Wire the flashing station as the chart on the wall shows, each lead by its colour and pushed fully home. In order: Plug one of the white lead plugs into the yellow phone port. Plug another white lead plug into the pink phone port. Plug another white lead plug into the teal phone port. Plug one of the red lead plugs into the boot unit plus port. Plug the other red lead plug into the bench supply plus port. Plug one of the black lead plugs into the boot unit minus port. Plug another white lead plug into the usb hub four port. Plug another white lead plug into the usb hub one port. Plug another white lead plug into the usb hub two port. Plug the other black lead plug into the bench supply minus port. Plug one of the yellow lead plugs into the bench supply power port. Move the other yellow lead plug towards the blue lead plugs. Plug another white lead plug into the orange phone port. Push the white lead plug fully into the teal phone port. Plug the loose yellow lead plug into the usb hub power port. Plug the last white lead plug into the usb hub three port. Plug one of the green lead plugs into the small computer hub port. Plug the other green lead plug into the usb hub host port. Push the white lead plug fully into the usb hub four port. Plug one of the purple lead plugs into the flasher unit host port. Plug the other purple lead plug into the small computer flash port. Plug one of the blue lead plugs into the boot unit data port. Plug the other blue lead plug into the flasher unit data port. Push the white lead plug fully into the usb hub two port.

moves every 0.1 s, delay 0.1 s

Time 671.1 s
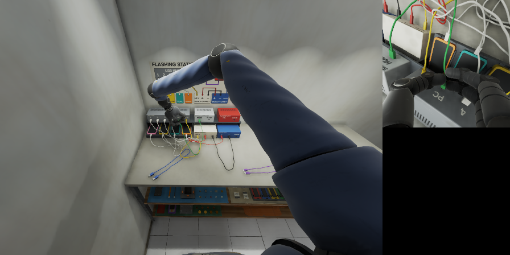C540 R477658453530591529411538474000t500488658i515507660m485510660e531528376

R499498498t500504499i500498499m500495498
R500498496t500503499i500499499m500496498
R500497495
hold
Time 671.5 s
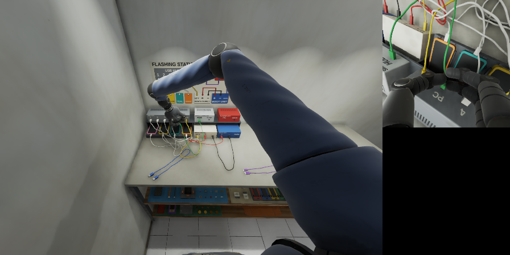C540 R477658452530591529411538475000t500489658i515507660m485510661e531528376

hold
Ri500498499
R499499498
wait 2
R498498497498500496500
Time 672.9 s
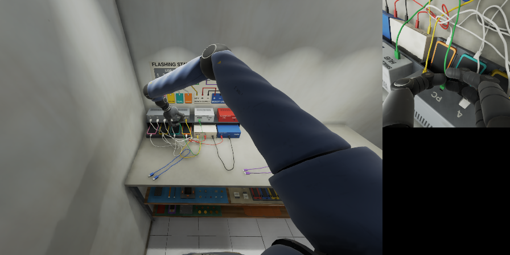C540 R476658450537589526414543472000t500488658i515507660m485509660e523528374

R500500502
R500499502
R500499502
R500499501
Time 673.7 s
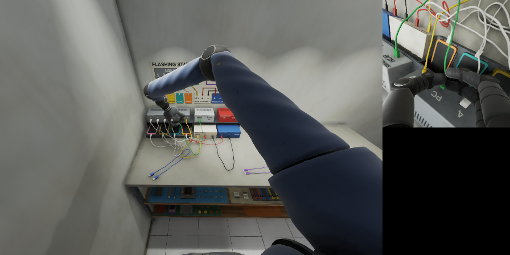C540 R476658452537589526414543472000t500489658i515507660m485509660e523529374

hold
R500499498
R500498496
R500498497501501499500
R500499498501501498500
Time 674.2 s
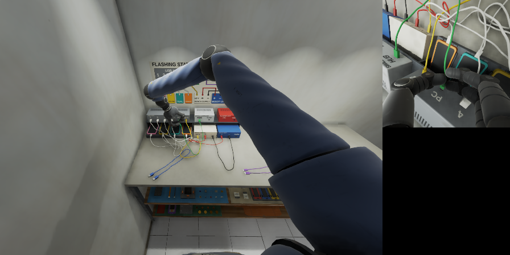C540 R477658451537589526414544472000t500488659i515507660m485509660e523529374

hold
R499499500
R500499501
R500498501
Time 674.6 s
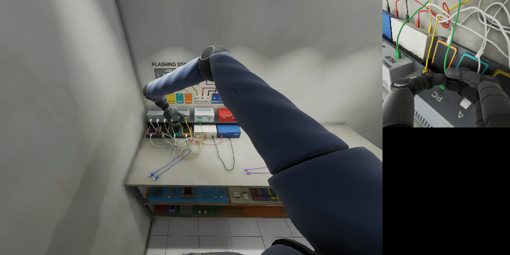C540 R477658451538588527415545473000t500488658i515507660m485509660e522529374

hold
hold
R499499500
Rt500504498i500498499m500495498
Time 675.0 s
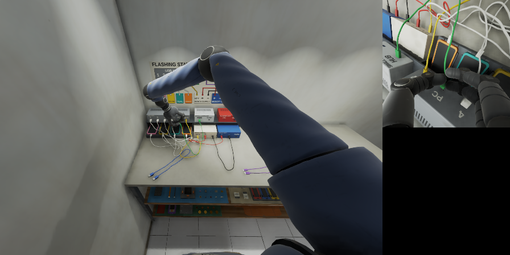C540 R477658452538588527415545473000t500489658i515507660m485509660e522529374

Rt500503498m500496498
R499498499
R499498498
hold
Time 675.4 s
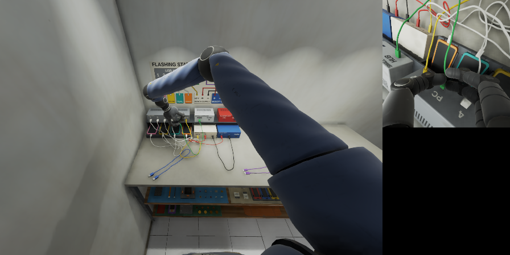C540 R477658452538588527415545473000t500489658i515507660m485509660e522530374

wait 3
R499498500
Rt500505497i500497498m500495497
hold
hold
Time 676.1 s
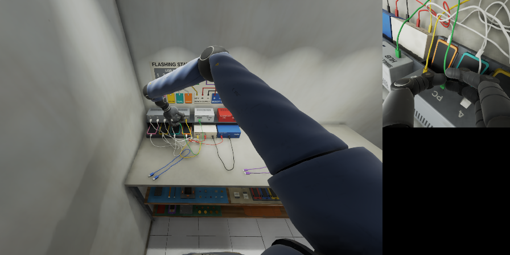C540 R477658452538588527415545473000t500489658i515507660m485509660e522529374

Rt500506497i500496498m500493497
hold
R499498498t500507496
R498498497i500495497m500492496
R498499498t500508495
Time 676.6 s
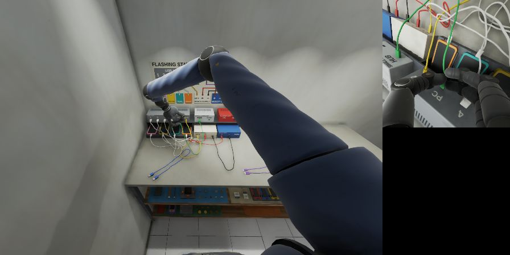C540 R477658452538588527415545473000t500489659i515506659m485509661e522529374

hold
R499498499t500509494i500494497m500491495
R499498500
R499498501
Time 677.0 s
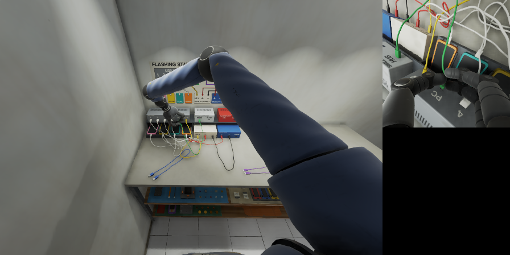C540 R476658452538588527415545473000t500489659i515505659m485509661e521530374

hold
hold
R499498499
R499498497
R499498496
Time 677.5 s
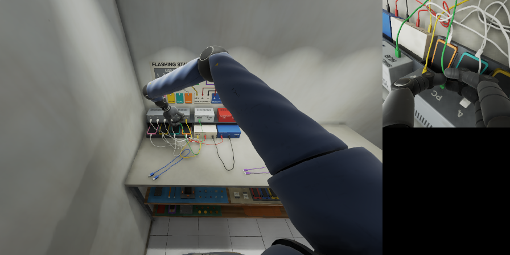C540 R476658452538588527415545473000t500489659i515505659m485509661e521530374

hold
R499498497
Rt500506496i500497498m500494497
Rt500504497i500499499m500496498
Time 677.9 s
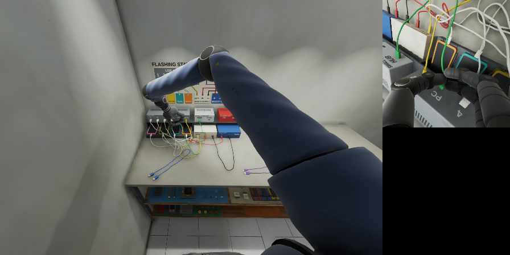C540 R476658451538588527415545473000t500489659i515505659m485508660e522529374

Rt500503499m500497499
hold
hold
hold
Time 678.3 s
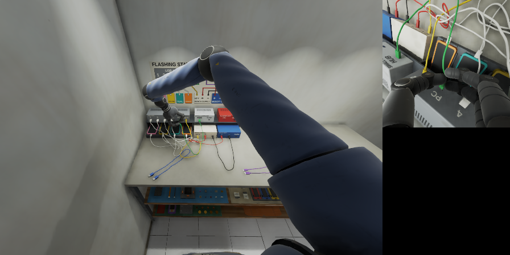C540 R476658451538588527415545473000t500489659i515506659m485508660e522529374

R500499497499498496500
R500499496499497493500
R498500497499496492500
R499499499499496493500
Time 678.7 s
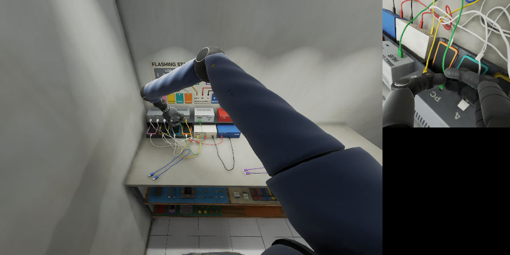C540 R476658450543586527419550470000t500489659i515506659m485508660e518530373

R499499499499497495500
hold
hold
hold
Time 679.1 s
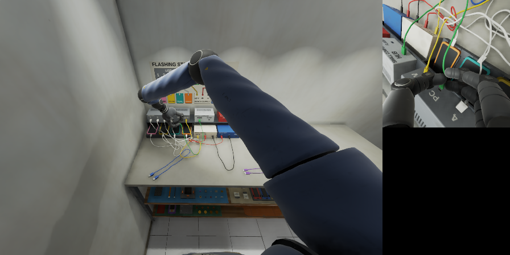C540 R477658450547584527423554466000t500489659i515506659m485508660e513532372

R499497499
R499496500
hold
R500499500
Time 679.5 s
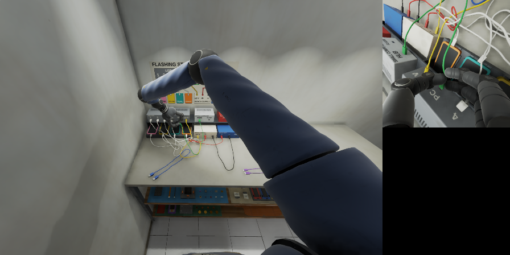C540 R476657451547584527423554466000t500489659i515506659m485508661e513531372

R500499500
hold
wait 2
R499499500
hold
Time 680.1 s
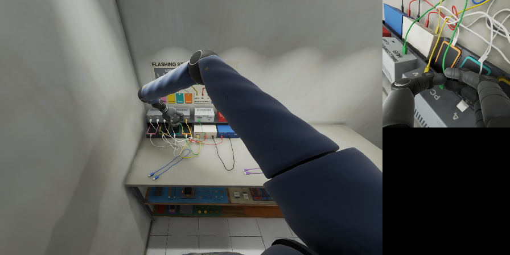C540 R477657451547584527423554466000t500489659i515506659m485508661e513532372

R499499501
R499499501
hold
hold
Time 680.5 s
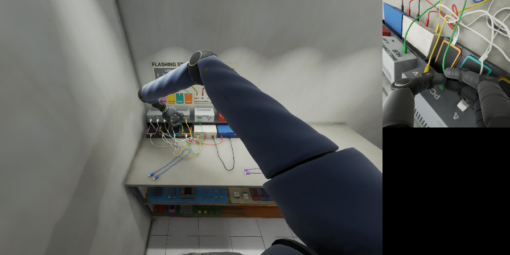C540 R476658452547584527423554466000t500489659i515506659m485508661e512532372

R500499498
R500499497
hold
R500499498
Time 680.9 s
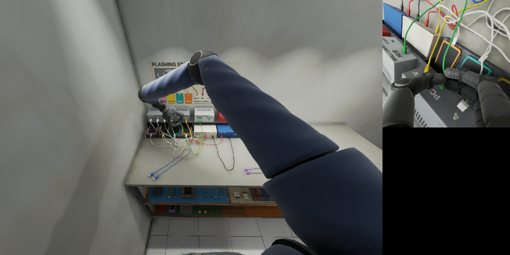C540 R477658451547584527423554466000t500489659i515506659m485508661e513532372

R500500499
R500500500
hold
R500499501
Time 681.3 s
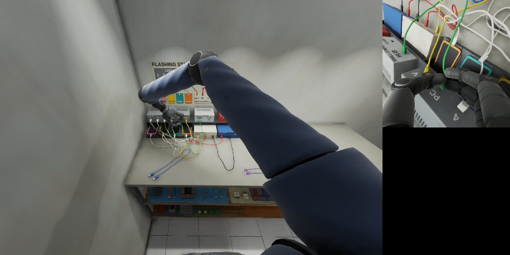C540 R477658452547584527423554466000t500489659i515506659m485508661e513532372

hold
hold
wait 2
R499499501
R499499502
